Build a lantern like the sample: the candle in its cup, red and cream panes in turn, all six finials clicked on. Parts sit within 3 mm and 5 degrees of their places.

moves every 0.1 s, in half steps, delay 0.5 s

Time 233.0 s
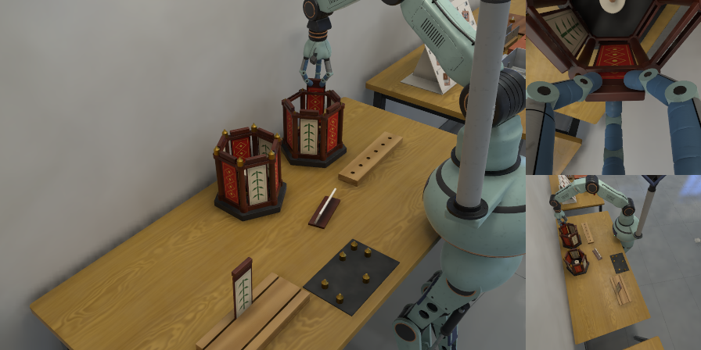C536 R536708669499600502426498567022t500478647i520509646m490506646e583609604

R499502502501502496500
R499504502503504490500
R497508500
R497510500500500497500
R500514500t500501500i499499501
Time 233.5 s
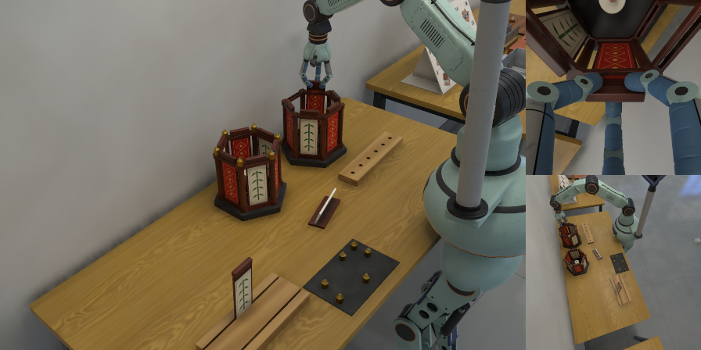C536 R536710669499600502426498567021t500479647i519511646m489507647e583609604

R500516500
R500514500i498499501
R500512500t500502499i496500500
Rt500503499i494501500
Rt500504499i493503499
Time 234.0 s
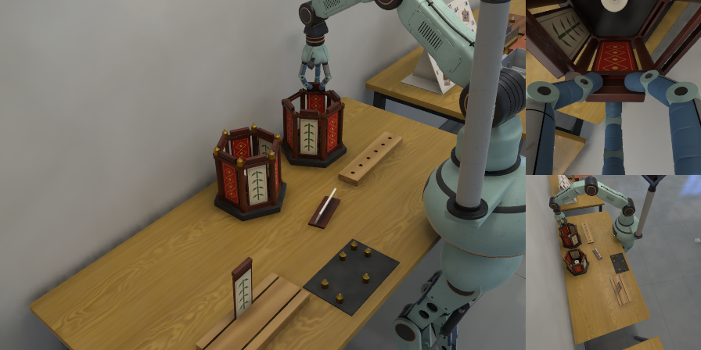C536 R535711669504600502427501568021t500479647i519511646m489507647e581612605

hold
hold
hold
R500504500t500500499i500501500m506497497
Rt500500499i500500499m502499499
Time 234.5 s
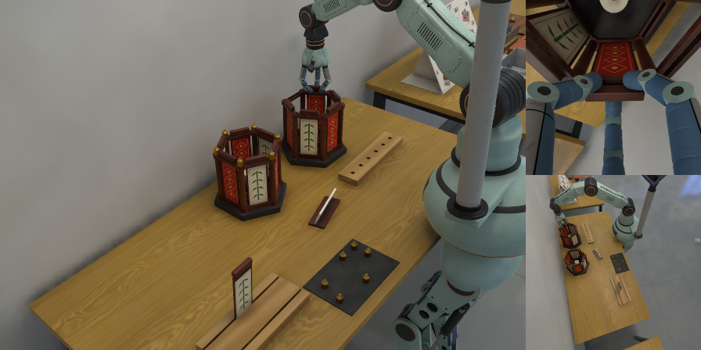C536 R535714669504600503427501568021t500478647i519509647m489506646e580613605

R500500500t500499500i501501500m499501500
R500492500t500497500i502502500m497502500
R500476500t500495500i504503500m495503499
R500460500t500492500i507506500m487507499
R499452494t500496500i505504500m490506500
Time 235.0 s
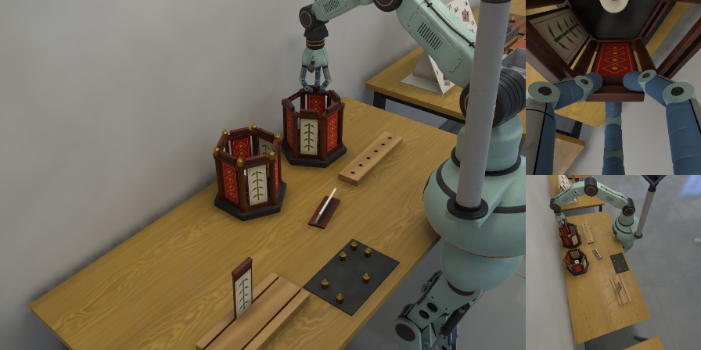C536 R535714669504600502427501568021t500478647i519509647m489507647e580613605

R496450485500498500500t500499500i502502500
R488460456500494500500
R480472426500488500500i499500500
R474482404500484500500
R472488397498484499500
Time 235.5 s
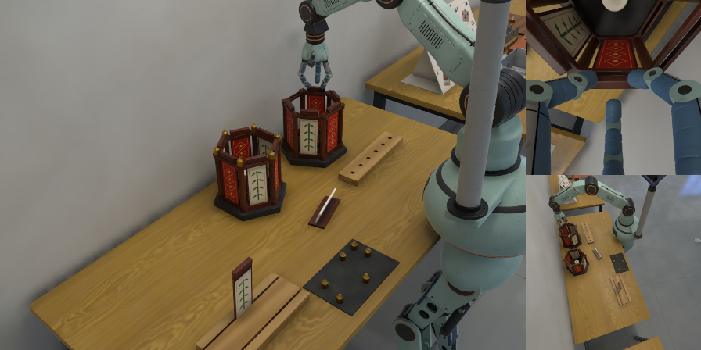C536 R535708669504600502427501568037t500471647i524513647m480512646e581611604

R471492394497484500500
R471496394497482500500
R471496394499482502500
R471498394499482502500
R470498393498482499500
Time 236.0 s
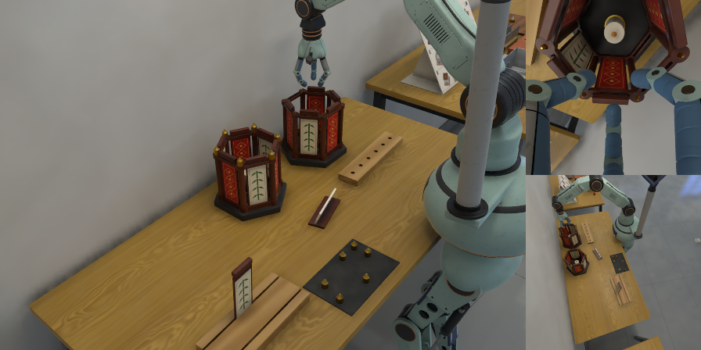C536 R530700652504600503421501561040t500472647i525514647m476514646e582600594

R470500393498484499500
R470502393497484500500
R473502393497482500500
R473502393497482500500
R470502393499482502500
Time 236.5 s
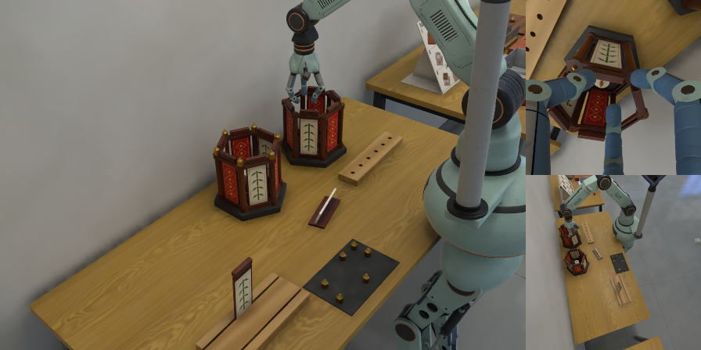C536 R522699623503600503412501547040t500472647i525514647m476514646e581590579

R471502394499482502500
R471504394497482500500
R470504393497484500500
R470504393497484500500
R471504394497482500500
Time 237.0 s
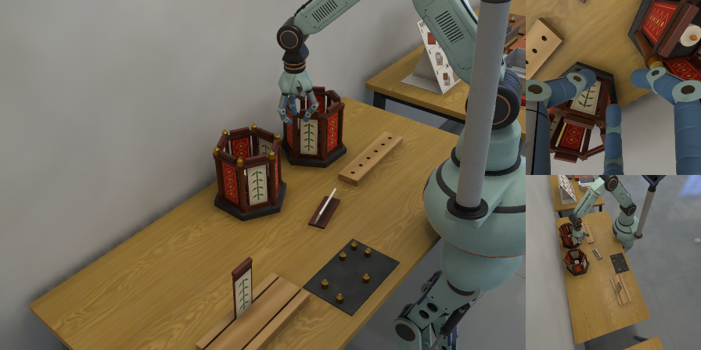C536 R514699594502600503405501532040t500472647i525514647m476514646e579586566

R470506396497482500500
R470506393499482502500
R471506394499482502500
R471506394497482500500
R470506396497484500500
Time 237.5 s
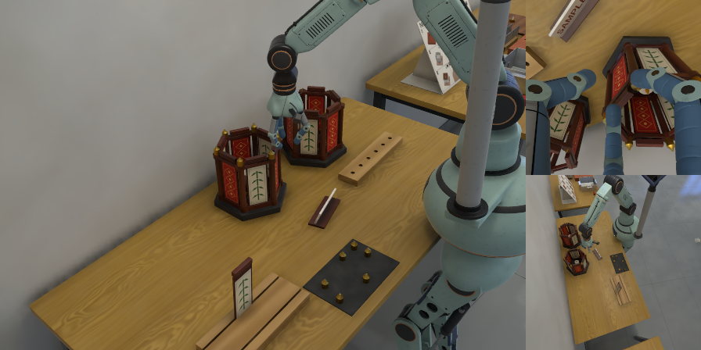C536 R506700565501600503401501517040t500472647i525514647m476514646e575586554

R470508393497484500500
R470508393497482500500
R471508394500482500500
R470508396499482502500
R470510393497482500500
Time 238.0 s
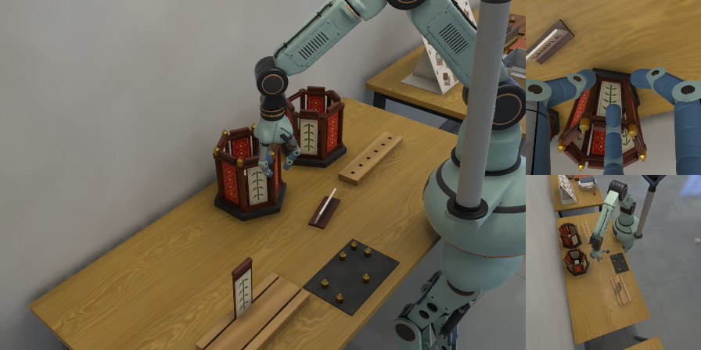C536 R498702536501600502400501500040t500472647i525514647m476514646e570589542

R470510393497484500500
R470510396497484500500
R472512397499482502500
R470514396499482502500
R473514403497484500500
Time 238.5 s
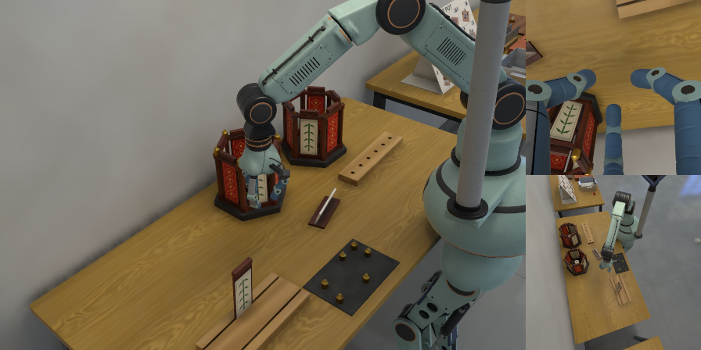C536 R489704507500600502401501483040t500472647i525514647m476514646e563597529

R478514422497488500500
R485514446499492502500
R492508474
R498504493
R500500500
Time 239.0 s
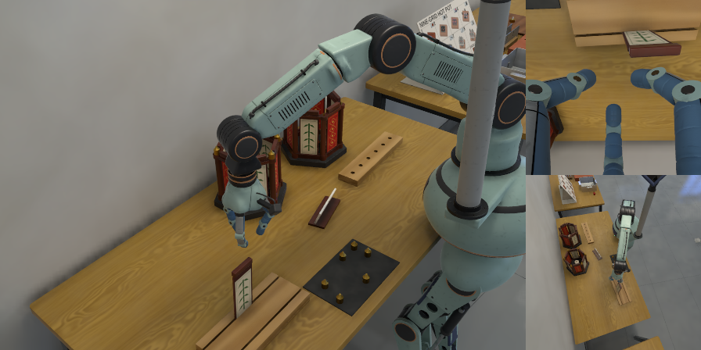C536 R481707478500600501405501468040t500472647i525514647m476514646e556611513

hold
R500502500502500501500
R505520494508502509500
R510540487514504515500
R508544486510504513500
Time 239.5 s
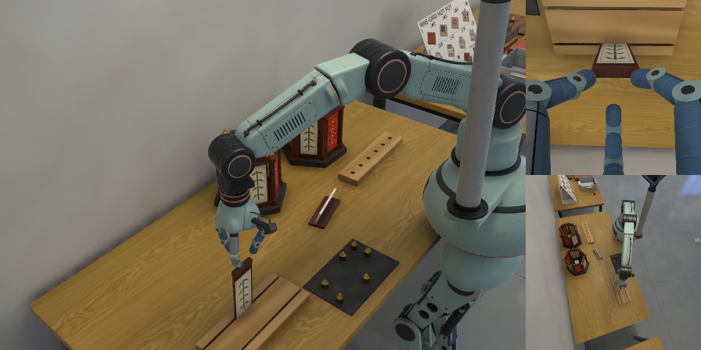C536 R479709468500600500407500463040t500472647i525514647m476514646e553621506

R502538494
R500524500
hold
hold
hold
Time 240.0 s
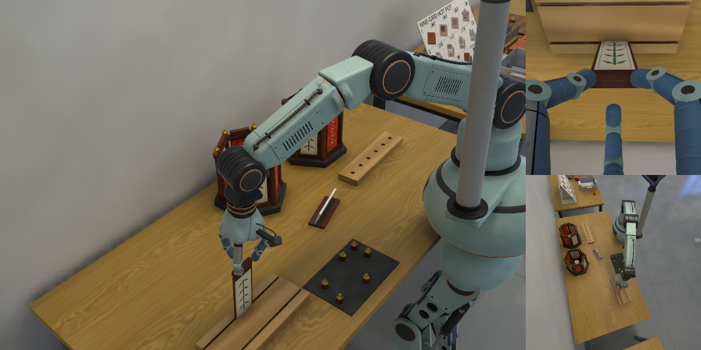C536 R480715467493600507407496465040t500472647i525514647m476514646e554621503

Rt500507500i494496500m505496501
Rm506496501
Rm507496500
Rt500502500m509495499
Rm509495498
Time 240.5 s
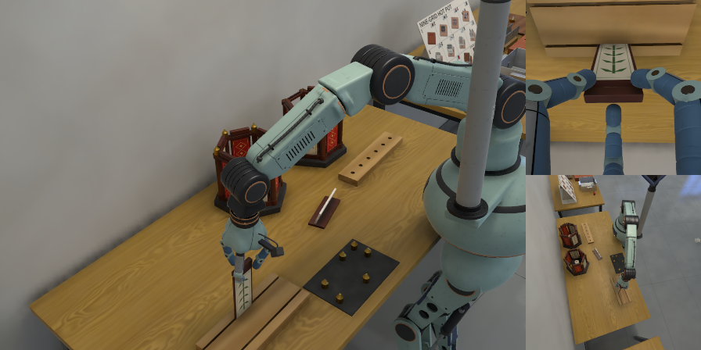C536 R480719466492599508406495465040t500472647i525514647m476514646e554623502

Rm509495497
Rm510494496
Ri499500500m511494495
R501500498t500501499i498501499
Rt500502499i497501499
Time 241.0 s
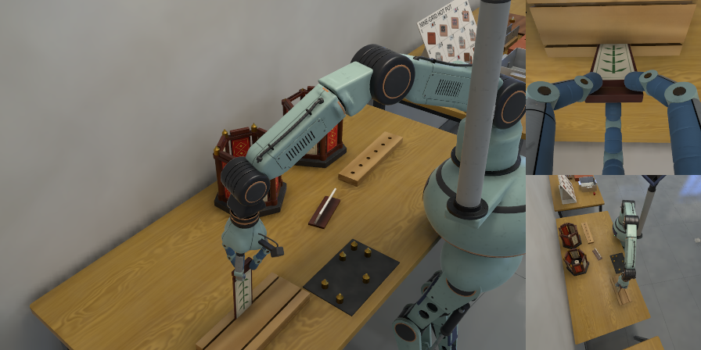C536 R480719466492599508406495465024t500479647i519511647m485509647e554623502

Ri496502499
Rt500503499i495502499
R501498498i494502499
R501488498t500503499
R500472500
R499446502
R501426506
R503410520
R507404538
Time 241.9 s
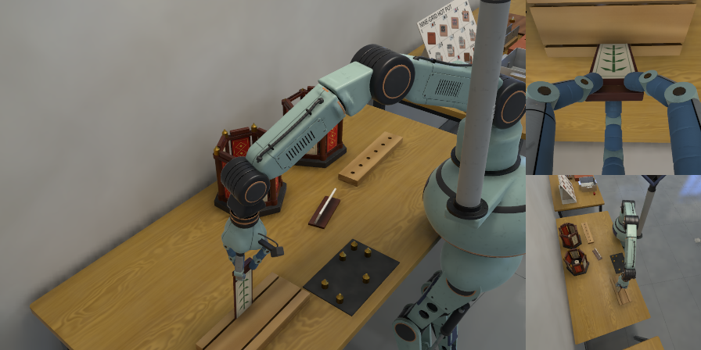C536 R480718466492599508406495465021t500479646i519511647m488507646e554623502

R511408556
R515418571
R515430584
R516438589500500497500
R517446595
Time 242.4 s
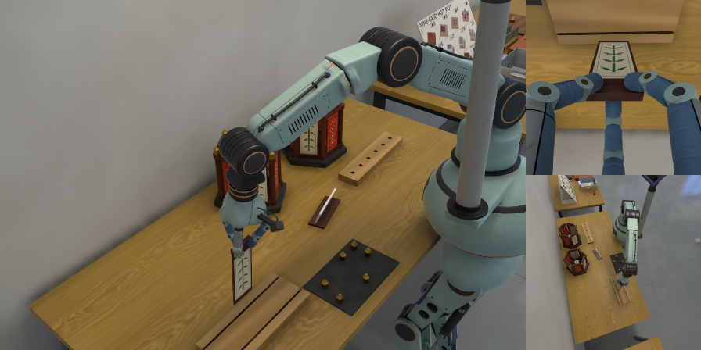C536 R480700469492599507406495465021t500479646i518511647m488507647e557615505

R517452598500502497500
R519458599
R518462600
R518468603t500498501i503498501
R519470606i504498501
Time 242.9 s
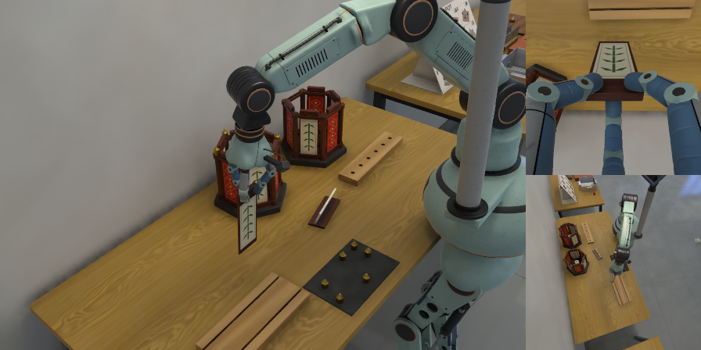C536 R484680490492599507406495465021t500479646i518511647m488507647e566597518

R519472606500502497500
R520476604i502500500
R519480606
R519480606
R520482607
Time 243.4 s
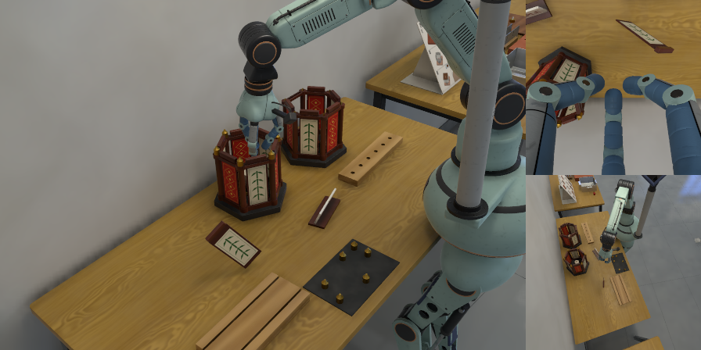C536 R490670518493600506406496466012t500480646i515511646m498502642e575585532

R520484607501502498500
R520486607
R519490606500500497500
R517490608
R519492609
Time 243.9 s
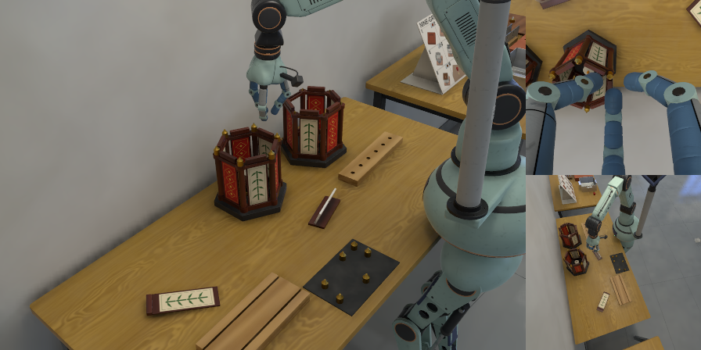C536 R495663546494600505406496467014t500479647i518510647m498502642e583580544

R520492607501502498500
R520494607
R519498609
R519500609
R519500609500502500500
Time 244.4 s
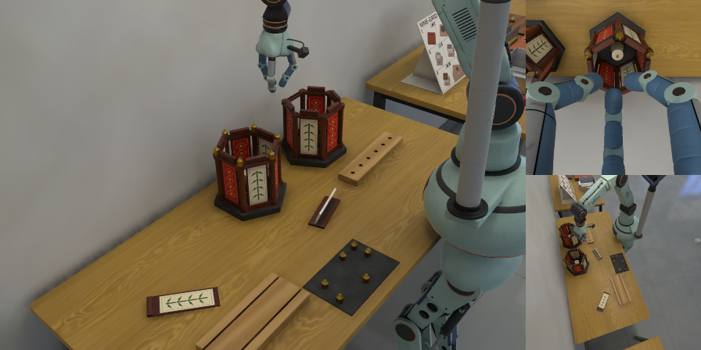C536 R501660576496600504406497467014t500479647i518510647m498502642e586579554

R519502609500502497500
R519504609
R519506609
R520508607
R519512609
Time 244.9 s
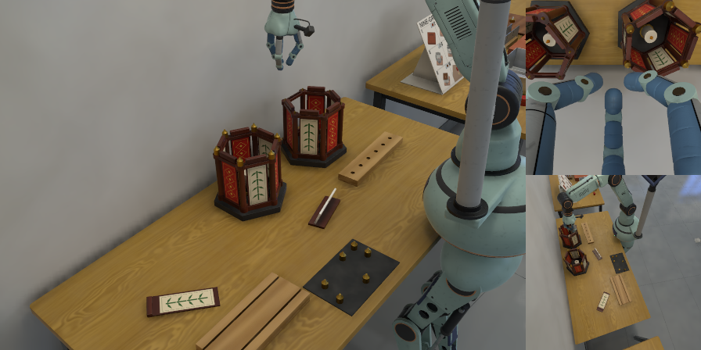C536 R506659605497600504405498468014t500479647i518510647m498502642e586581564

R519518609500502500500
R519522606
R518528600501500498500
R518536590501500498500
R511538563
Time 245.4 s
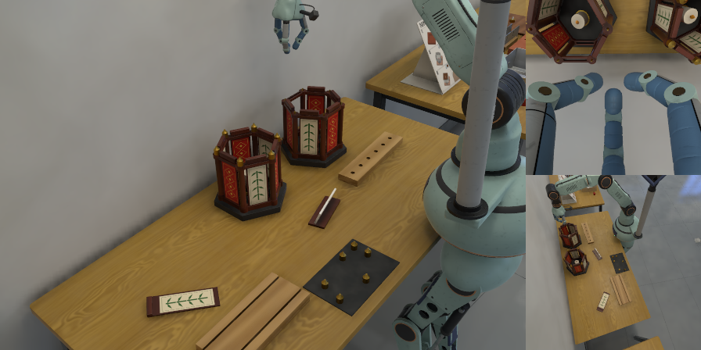C536 R512661635498600503405499468014t500479647i518510647m498502642e582589578

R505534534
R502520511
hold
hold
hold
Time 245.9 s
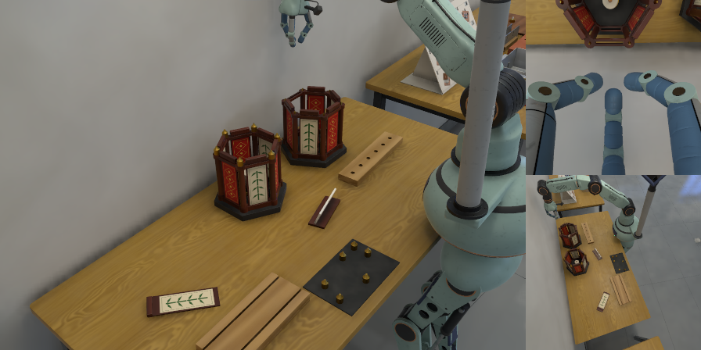C536 R517668661499600502405500469014t500479647i518510647m498502642e578604595

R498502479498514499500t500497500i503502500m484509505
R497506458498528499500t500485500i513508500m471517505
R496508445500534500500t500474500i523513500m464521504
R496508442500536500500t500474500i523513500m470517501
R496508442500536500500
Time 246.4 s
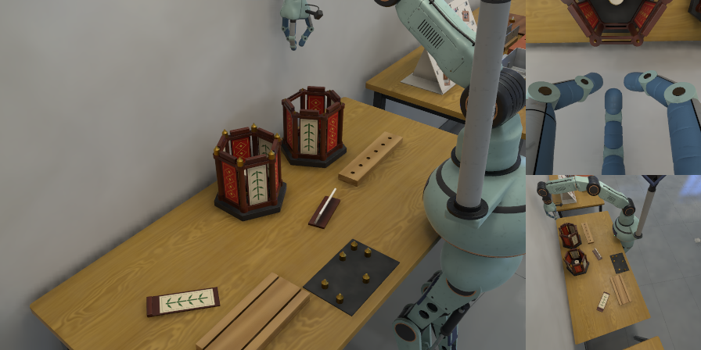C536 R518672664499600503405500469014t500479647i518510647m498502642e578607598

R496510442500536500500
R496510442498536499500
R497510443498536499500
R496510442500536500500
R496510442500536500500
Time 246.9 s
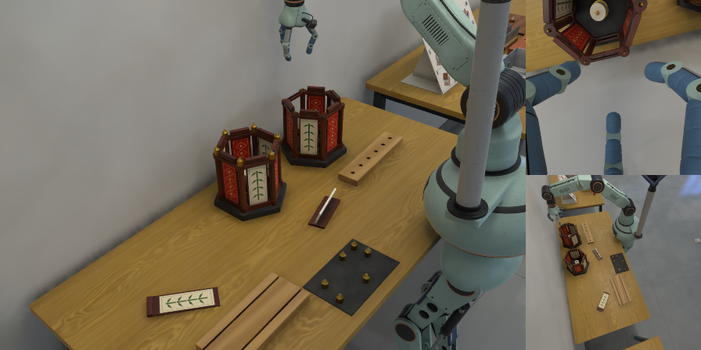C536 R517674652500600503400500496077t500452647i540523647m461523647e579600591

R496510442498536499500
R496510442498536499500
R496510442500536500500
R496512442500536500500
R496514442500536500500
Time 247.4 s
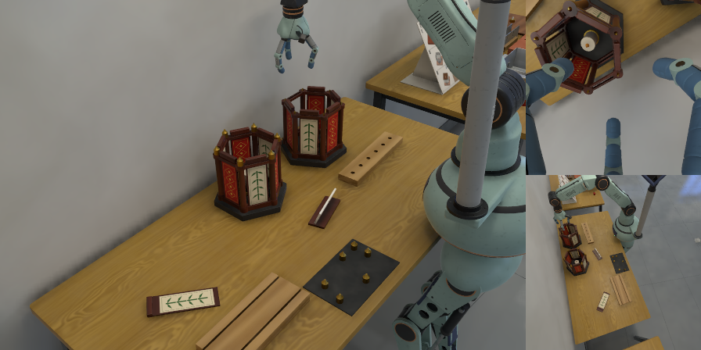C536 R515676636501600504405500530087t500448647i545526647m455526647e581592582

R495514444497536500500
R495514444497536500500
R496516445500536500500
R497520450500530500500
R499520462500524500500
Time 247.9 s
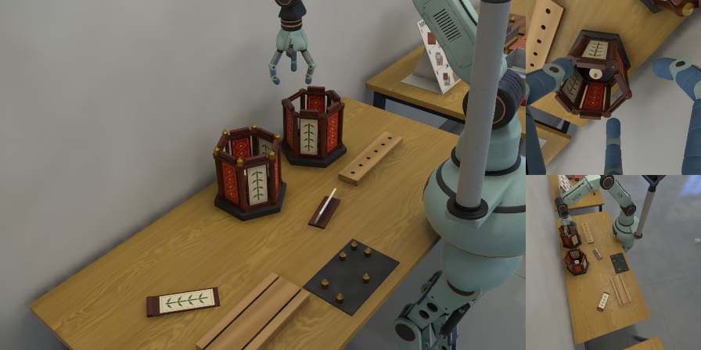C536 R514680620502600503420500560087t500448647i545526647m455526647e582587575

R500514480500514500500
hold
hold
hold
B500501500
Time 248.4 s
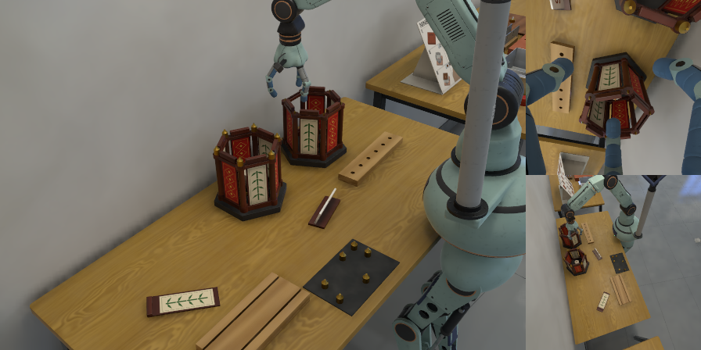C536 R513684606503600502442500582087t500448647i545526647m455526647e582585569

B500504500
B500507500
B500511500
B500515500
R498500499 B500519500
B499523500
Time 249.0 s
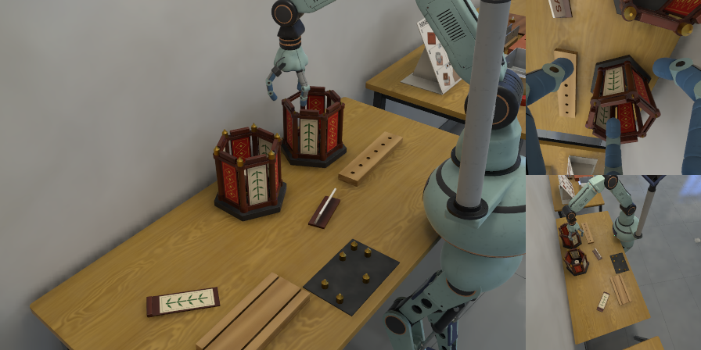C536 R513685604503600502446500584087t500448647i545526647m455526647e581585568

B499526501
B500528501
B500530500
B500533500
B499535500
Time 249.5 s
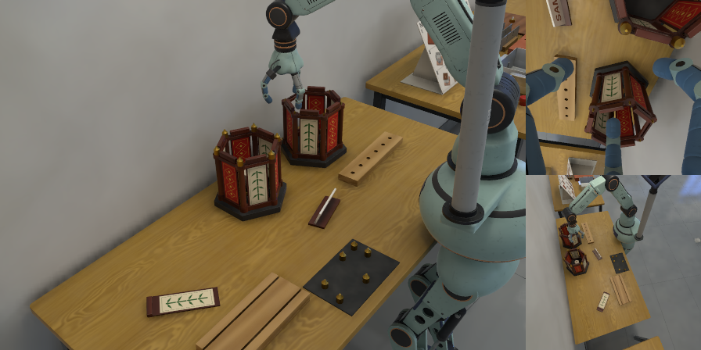C536 R508685599503600502446500584087t500448647i545526647m455526647e577585563

B499537500
B499537500
B500538501
B500538501
B500538500
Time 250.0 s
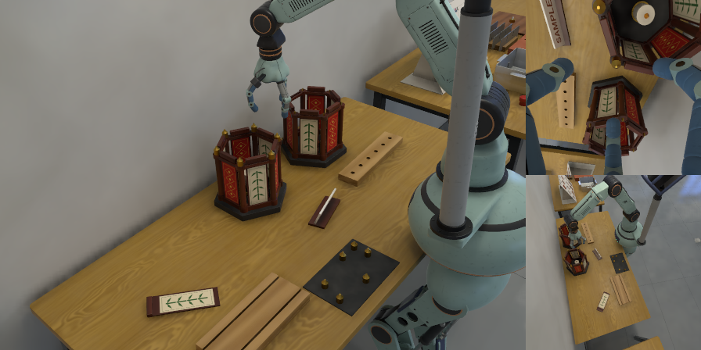C536 R498685587503600502445500584087t500448647i545526647m455526647e567585551

B499538500
B499537500
B499536501
B500535501
B500532500
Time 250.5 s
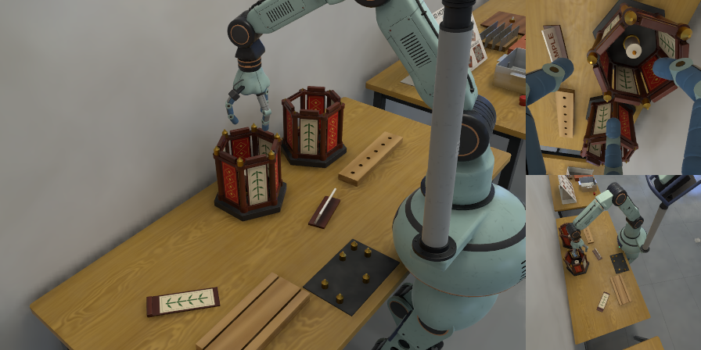C536 R485685571503600502445500584087t500448647i545526647m455526647e553585535

B500530500
B500527500
B500524500
B499521500
B499518500
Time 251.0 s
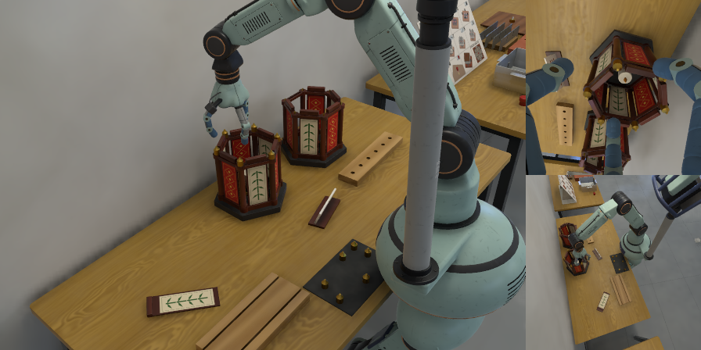C536 R472685555503600502445500584087t500448647i545526647m455526647e541585520

B500514500
B500510500
B500506501
hold
hold
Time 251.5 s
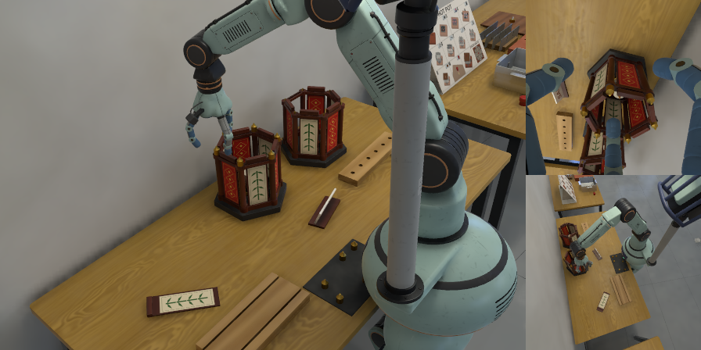C536 R462685545503600502445500584087t500448647i545526647m455526647e531585509

hold
hold
hold
R489516482501508498500
R477534463503516500500
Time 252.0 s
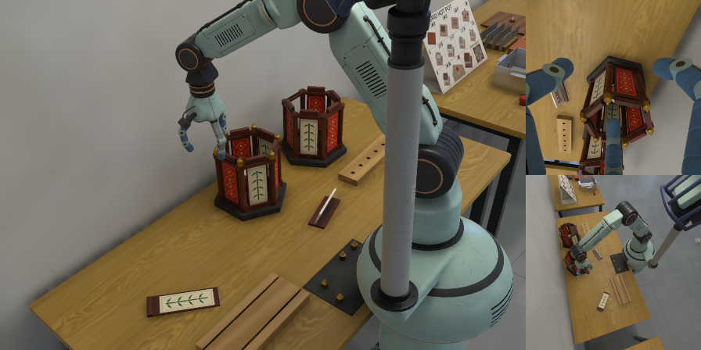C536 R459685541503600502445500584087t500448647i545526647m455526647e528585505

R466552445504522498500
R461564431504528498500
R458568426504532498500
R458570426504532498500
R456570428504530498500
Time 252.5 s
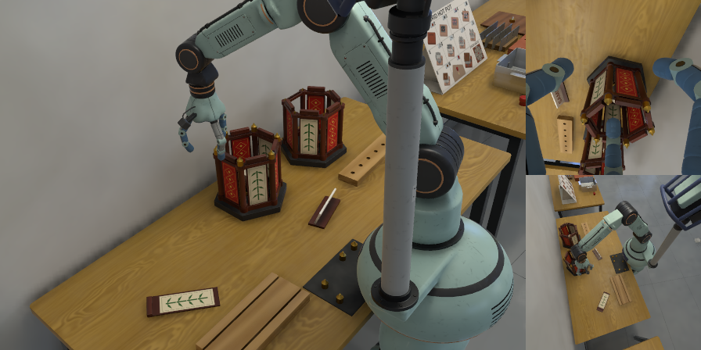C536 R459687540503600502447500585087t500448647i545526647m455526647e527585505

R458570426502532497500
R456570425502532497500
R456570428502530497500
R456572428504530495500
R456572428504532495500
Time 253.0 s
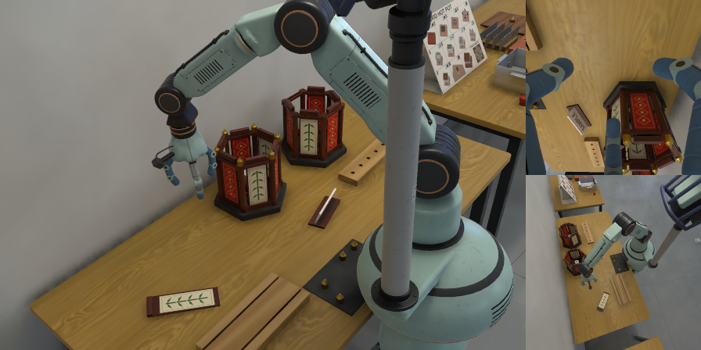C536 R448703522507600505471497596087t500448647i545526647m455526647e515594499

R456570428502532497500
R458570429501530498500
R458572432502528497500
R462570437502526497500
R470560453501520498500
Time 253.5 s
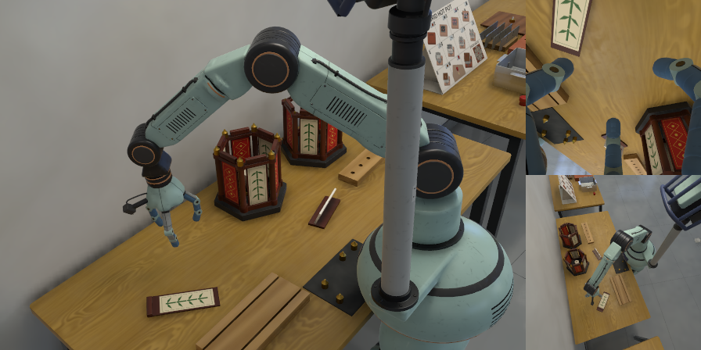C536 R436723502513599506499494600087t500448647i545526647m455526647e499610491

R481544468500514500500
R491522486
hold
R500500500
hold
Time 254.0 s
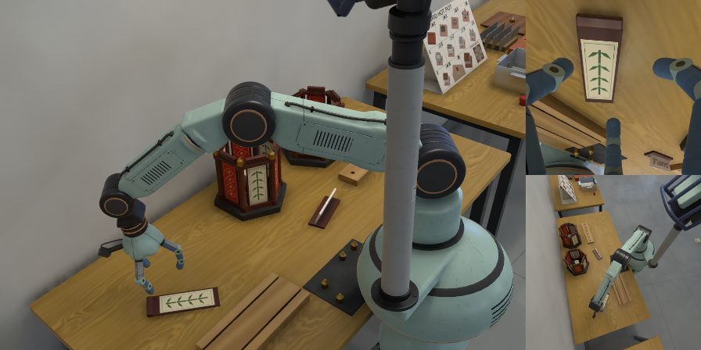C536 R425742483518598505526490596087t500448647i545526647m455526647e488634481

R500504500
R502518501
R503532500
R503536500
R503534500
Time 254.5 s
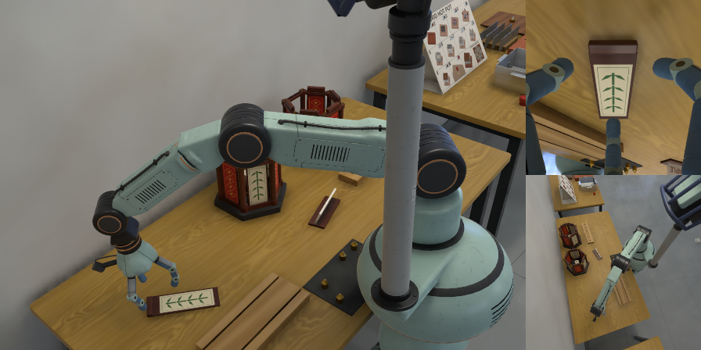C536 R423748479519598504532490594087t500448647i545526647m455526647e486642479

R502528501
R500524500
R500520500
R500518500
R500512500
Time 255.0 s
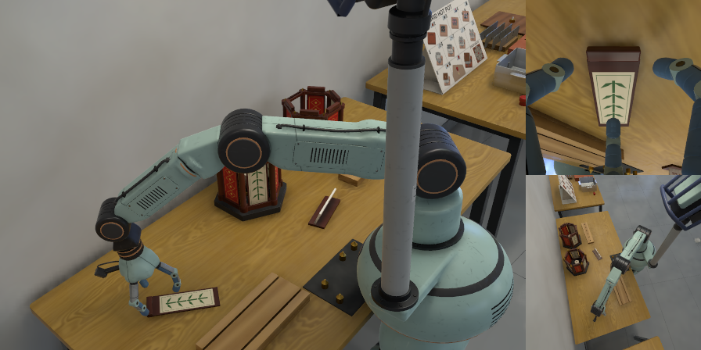C536 R423754479519598504532490594087t500448647i545526647m455526647e485646479

hold
hold
Rt500510500i493496500m491505500
hold
Rm491505499
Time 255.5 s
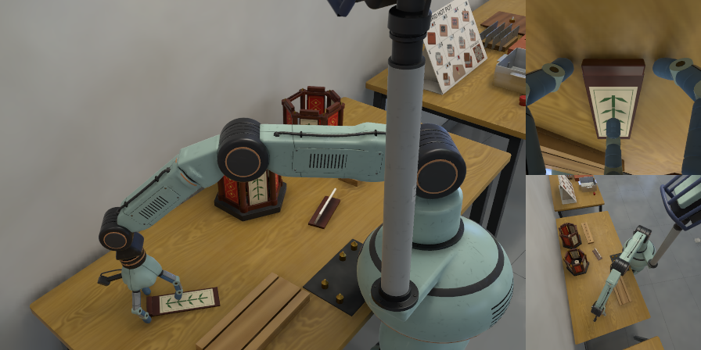C536 R423760479519598504532490594087t500448647i545526647m455526647e484650479

Rt500505499i496497500m491505499
Rt500505499i497498500m491505498
Rt500502499i496497500m491505498
Rt500501500i496497500m491505498
Ri496497500m492505497
